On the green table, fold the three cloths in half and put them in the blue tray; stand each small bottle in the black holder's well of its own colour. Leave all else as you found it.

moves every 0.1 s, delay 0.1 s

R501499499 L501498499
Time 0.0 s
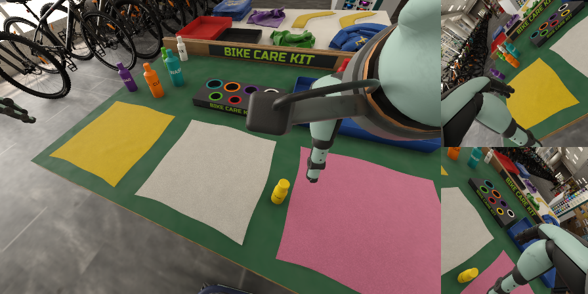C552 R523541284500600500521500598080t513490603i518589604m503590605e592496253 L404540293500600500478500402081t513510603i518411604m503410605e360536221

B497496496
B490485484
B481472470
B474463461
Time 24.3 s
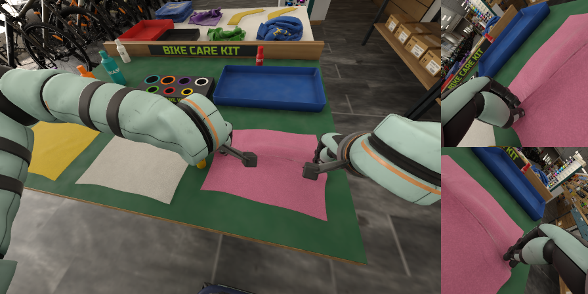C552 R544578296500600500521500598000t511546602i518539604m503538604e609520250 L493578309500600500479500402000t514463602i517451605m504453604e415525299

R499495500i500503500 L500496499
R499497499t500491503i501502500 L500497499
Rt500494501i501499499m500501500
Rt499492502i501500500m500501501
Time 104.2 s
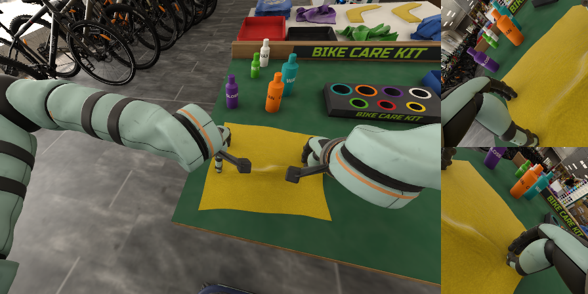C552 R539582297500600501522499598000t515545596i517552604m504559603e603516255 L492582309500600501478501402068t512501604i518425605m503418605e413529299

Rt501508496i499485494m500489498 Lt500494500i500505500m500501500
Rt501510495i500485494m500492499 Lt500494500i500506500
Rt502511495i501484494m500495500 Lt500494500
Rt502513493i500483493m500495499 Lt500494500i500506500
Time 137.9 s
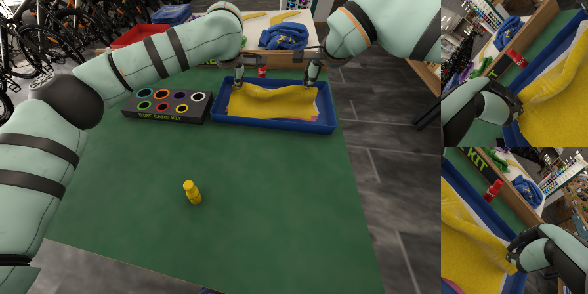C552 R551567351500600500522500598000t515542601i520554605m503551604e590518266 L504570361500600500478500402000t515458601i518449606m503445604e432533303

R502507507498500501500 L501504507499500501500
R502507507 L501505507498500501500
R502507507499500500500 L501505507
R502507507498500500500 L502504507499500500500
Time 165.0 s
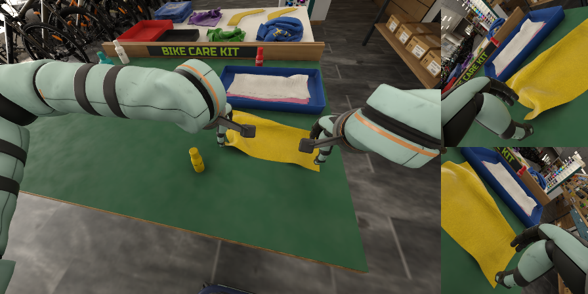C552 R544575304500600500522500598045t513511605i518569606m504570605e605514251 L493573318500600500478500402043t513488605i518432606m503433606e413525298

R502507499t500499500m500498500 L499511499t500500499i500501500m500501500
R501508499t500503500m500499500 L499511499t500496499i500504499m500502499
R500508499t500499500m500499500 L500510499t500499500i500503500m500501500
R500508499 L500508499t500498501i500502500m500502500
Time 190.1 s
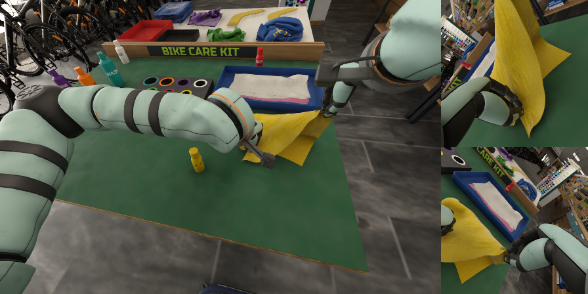C552 R542550307500600500522500598000t515539603i518553604m504542606e602503248 L509582312500600500451500413000t514460602i518451603m503456605e423537303

Lt500491496m501506497
Li499503499
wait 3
Lm500507497
L500499499
L500497499
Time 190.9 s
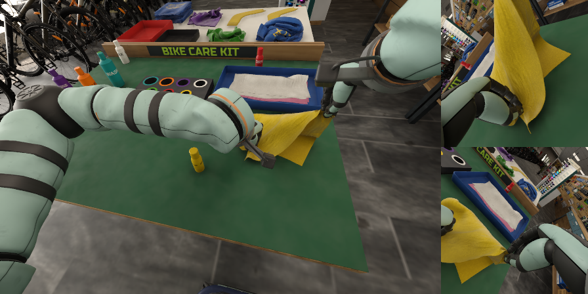C552 R542550307500600500522500598000t515539603i518553604m504542606e602503248 L509582312500600500451500413000t514459601i517451603m503456605e423537303

L499495499
L498492499i500504499
L498490499t500493497
L499489499m501503499
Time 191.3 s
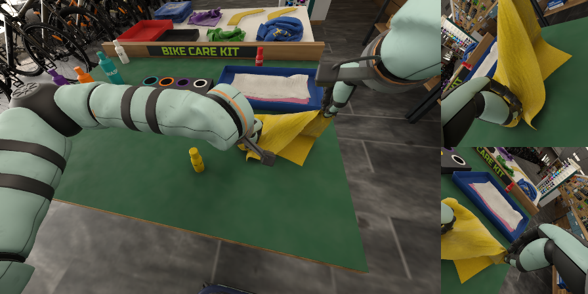C552 R542550307500600500522500598000t515539603i518553604m504542606e602503247 L509580312500600500451500413000t515457601i517449604m503460603e423536302

L499489499
L498490500i500506498m501503499
L498491499t500493497
L499493499
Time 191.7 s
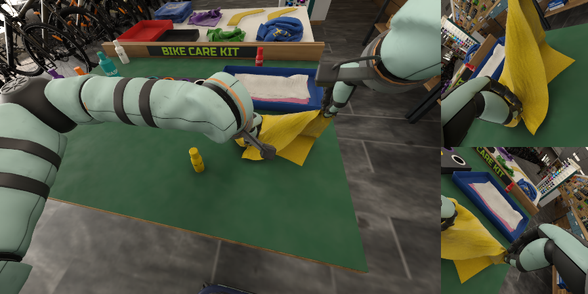C552 R542550307500600500522500598000t515539603i518553604m504542606e602503247 L508576312500600500451500413000t515457601i517449604m504460604e422533302

L500495499
Lm500504498
hold
hold
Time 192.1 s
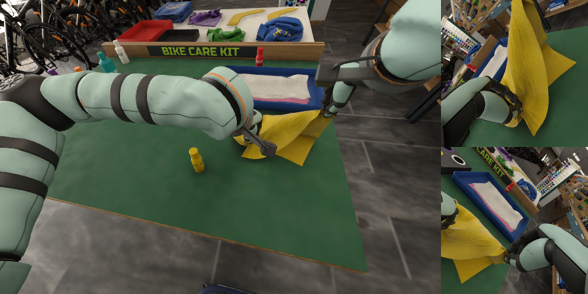C552 R542550307500600500522500598000t515539603i518553604m504542606e602503248 L508575312500600500451500413000t515456601i518449604m504461604e422532302

hold
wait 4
L498497500
L497495500
R500498500 L495492501500498500500
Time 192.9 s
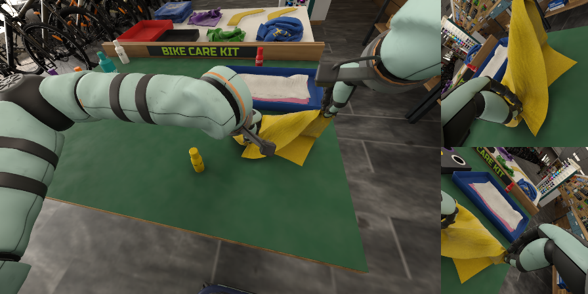C552 R542550307500600500522500598000t515539603i518553604m504542606e602503248 L508574313500600500451500413000t515456601i518449604m504462603e422532302

R501497500 L493489503500497500500
R501497500 L492486504500497500500
R501496500 L491485504501497500500
R502496500 L490485504500497500500
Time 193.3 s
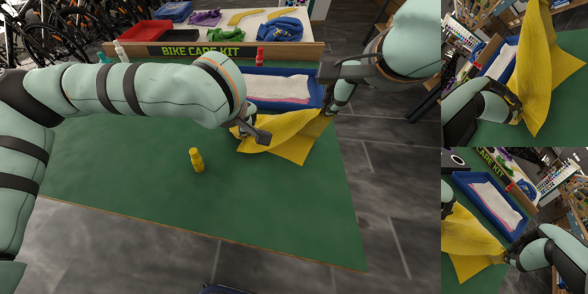C552 R542550308500600500522500598000t515539603i518553604m504542606e603503247 L505570314500600500454500411000t515456601i518449604m504462603e420529301

R502497500 L490484504500497500500
R501497500 L490484504500497500500
R501496500 L490484504500496500500
R501495501 L491484504500496500500
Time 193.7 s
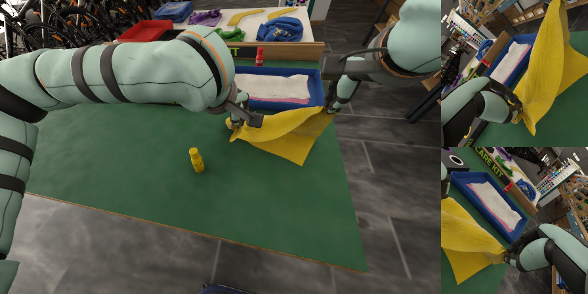C552 R543549308500600500522500598000t515539603i518553604m504542606e603503247 L501564317500600500458500409000t515456601i518449604m504462603e416525299

R501495501 L491484504500497500500
R501495500 L491484505500497500500
R501493501 L492484505500497500500
R501490502 L494483504500497501500
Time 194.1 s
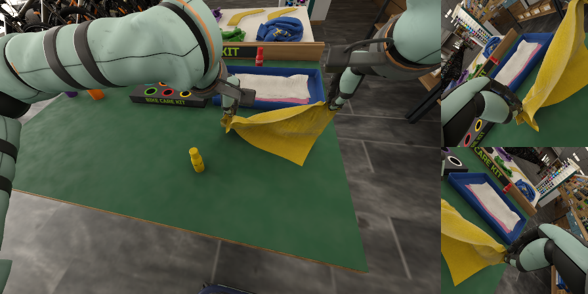C552 R544547309500600500522500598000t515539603i518553604m504542606e603502247 L497557319501600500463500407000t515456601i518449604m504462603e413521298

R501488502 L494481505501497501500
R501486503 L495480505501497500500
R501484504 L496480505
R501482504 L497480505500498500500
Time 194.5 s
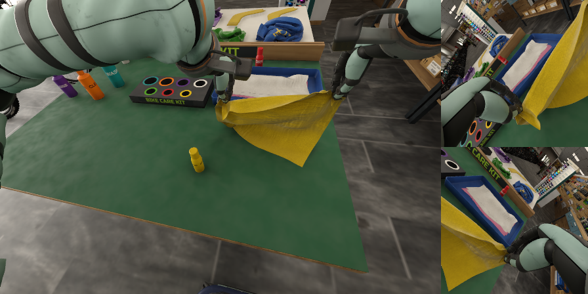C552 R544542311500600500522500598000t515539603i518553604m504542606e602501246 L494550322500600500467500406000t515456601i518449604m504462603e412517296

R501482505 L498480506500497500500
R501481505 L498479505500497500500
R502481504 L498480505500498500500
R502481504 L497480505501498500500
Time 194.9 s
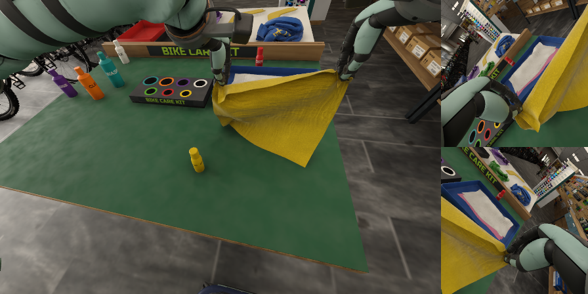C552 R545535313500600500522500598000t515539603i518553604m504542606e600498246 L493541324500600500471500404000t515456601i518449604m504462603e413513295

R501481504 L497479505501498500500
R501482504 L497480505500497500500
R501482505 L497480505500497500500t499493497
R501481505 L497480506
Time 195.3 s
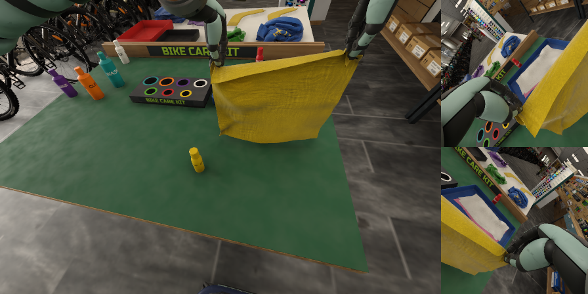C552 R545527315500600500522500598000t515539603i518553604m504542606e598495246 L492533327500600500474500403000t515455601i518449604m504462603e414509294

R501481504 L497480506501498500500
R501483503 L498482504500497500500t499494497i499507498
R502486503 L498484503
R502489502 L498489502
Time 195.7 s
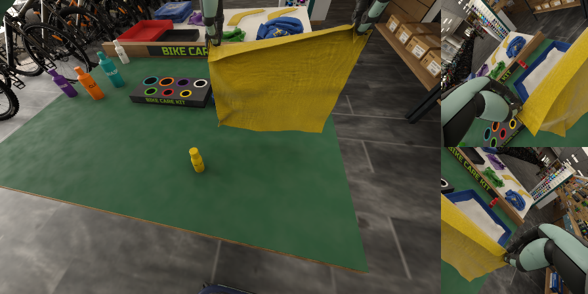C552 R546520318500600500522500598000t515539603i518553604m504541605e596493246 L492525330500600500477500403000t516454600i517448604m504462603e416505293

R501493501 L498493501501499500500i500508497
hold
hold
R501498498
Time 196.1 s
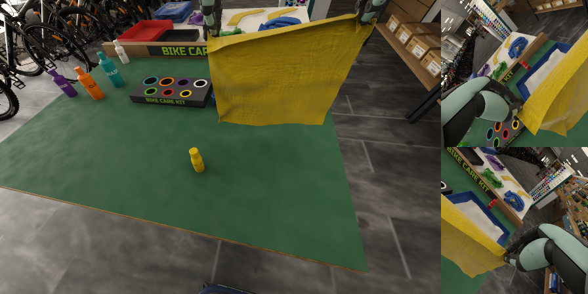C552 R546518319500600500522500598000t516539603i518553604m504541605e595492246 L491523331501600500478500402000t516454600i518448604m504463603e417504292

hold
hold
hold
hold
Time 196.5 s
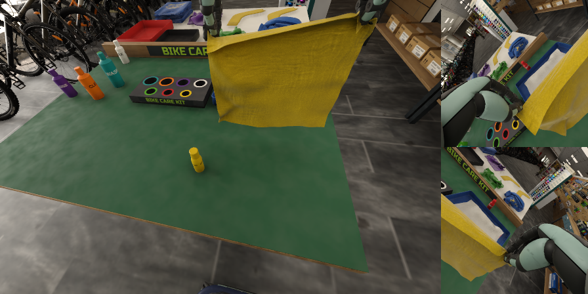C552 R546518318500600500522500598000t516539603i518553604m504541605e595492246 L491523331501600500478500402000t516454600i518448604m504463603e417504292

hold
hold
hold
hold
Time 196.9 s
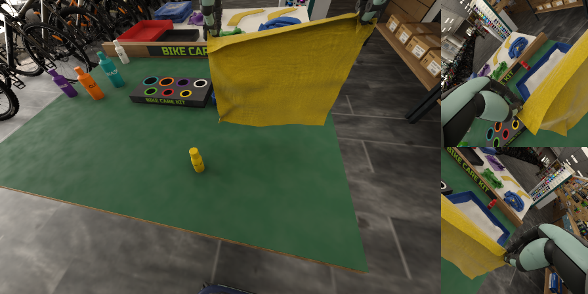C552 R546518318500600500522500598000t516539603i518553604m504541605e595492246 L491523331501600500478500402000t516454600i518448604m504463603e417504292

hold
hold
hold
hold
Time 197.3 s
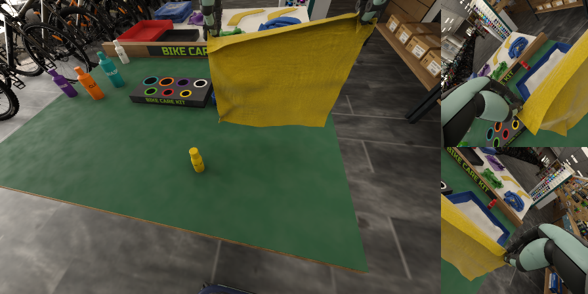C552 R546518318500600500522500598000t516539603i518553604m504541605e595492246 L491523331501600500478500402000t516454600i518448604m504463603e417504292

hold
B501500500
B509502500
B523504500
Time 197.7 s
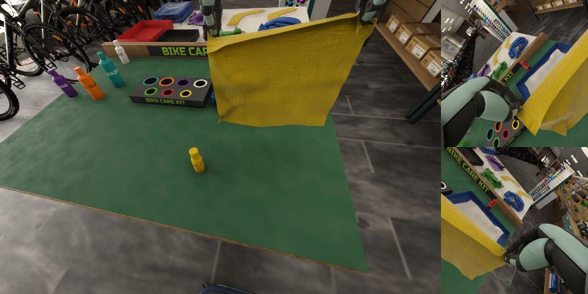C552 R546518319500600501522499598000t516539603i518553604m504541605e595492246 L491523331501600501478501402000t516454600i518448604m504463603e417504292

L499502504 B534506500
B538507500
B534507500
B522505500
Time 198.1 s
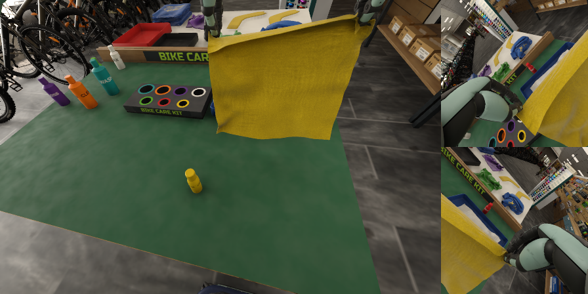C553 R546519319500600500522500598000t516539603i518553604m504541605e594492244 L491523331500600500478500402000t516454600i518448604m504463603e417504290

R499493490501500500500
hold
hold
hold
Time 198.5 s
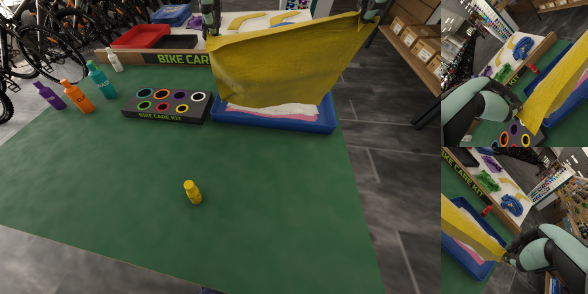C552 R546517318500600501522499598000t516539603i518553604m504541605e595492246 L491522330501600501478501402000t516454600i518448604m504463603e417504293

hold
hold
hold
hold
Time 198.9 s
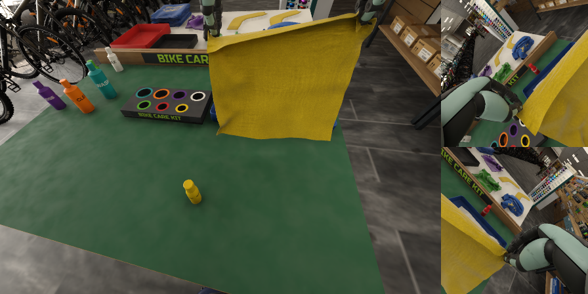C553 R546518319500600500522500598000t516539603i518553604m504541605e595492245 L491523331501600500478500402000t516454600i518448604m504463603e417504292

hold
hold
R500499500 L500499500
hold
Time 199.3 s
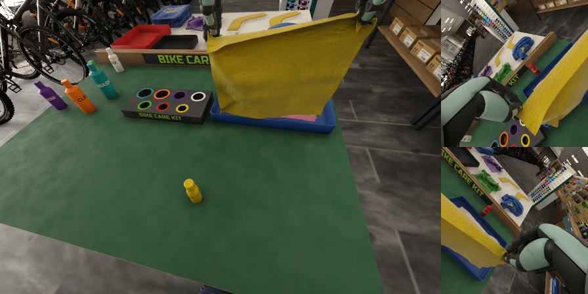C552 R546518319500600500522500598000t516539603i518553604m504541605e595492246 L491523331501600500478500402000t516454600i518448604m504463603e417504292

hold
hold
hold
R501500501 L500500501
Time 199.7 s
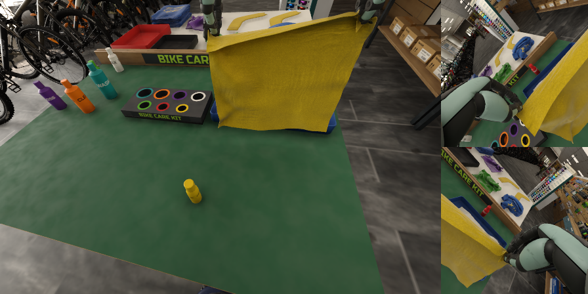C552 R546518318500600500522500598000t516539603i518553604m504541605e595492246 L491522330500600500478500402000t516454600i518448604m504463603e417504292

R502501504 L501501504
R503501508 L502501509
R503501512 L502502513
R504502516 L503503516
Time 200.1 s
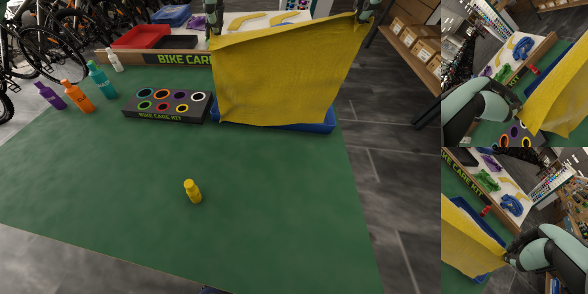C552 R546518321500600500522500598000t516539603i518553604m504541605e594492247 L492523334500600500478500402000t516454600i518448604m504463603e418505293

R505504519 L504503519
R505505519 L505504519
R505506518 L504506518
R504507515 L503507515
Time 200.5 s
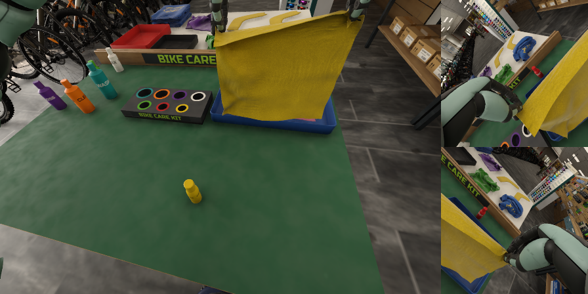C552 R548520330500600500522500598000t516539603i518553604m504541605e591494251 L494525342500600500478500402000t516454600i518448604m504463603e422507295

R504508512 L503508512
R503509510 L502509510
R503510509 L502510509
R503511509 L501511509
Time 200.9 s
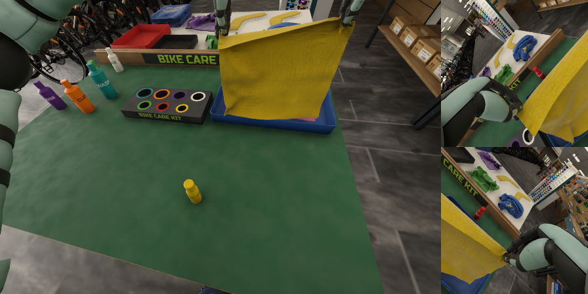C552 R550524335500600500522500598000t516539603i518553604m504541605e590497254 L496529347500600500478500402000t516454600i518448604m504463603e425510297

R503511509 L501511509
R503511509 L502510509
R503511509501500500500 L502511510
R503511510502500500500 L502511510501500500500
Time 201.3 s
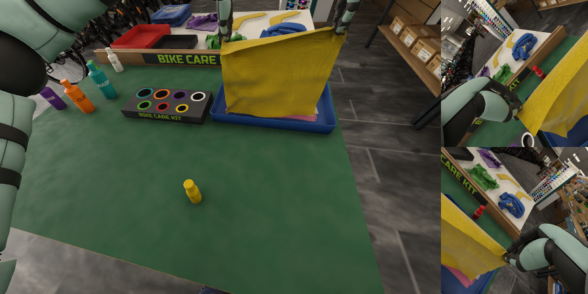C552 R551530340500600500522500598000t516539603i518553604m504541605e589499257 L497534352500600500478500402000t516454600i518448604m504463603e426513299

R503511511 L502511511502500500500
R503511511502500500500 L502512511502500500500
R503511511502500499500 L502512511502500500500
R503511511502500499500 L502511511502500500500
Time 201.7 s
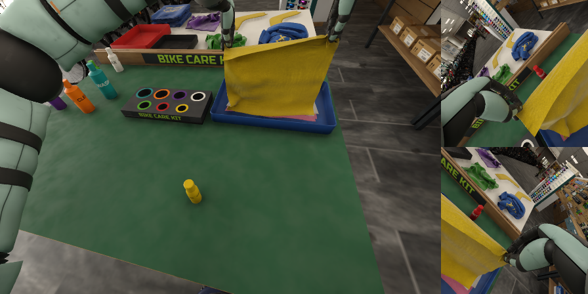C552 R552535345500600502521498598000t516539603i518553604m504541605e589503259 L498539357500600502478502402000t516454600i518448604m504463603e428517300

R503512511 L501511511502500500500
R504511511502501500500 L502511511502500499500
R503511511 L502512511502500499500
R503511511502500500500 L502512511502500500500
